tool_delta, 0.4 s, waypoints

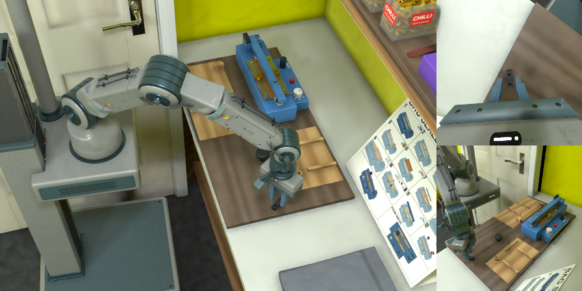R 162 1330 946, 0 100 0, -75 0 66, 26. Camera 1383, 0 76 65, 100 0 0

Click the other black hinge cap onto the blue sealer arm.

R499501519500500500500
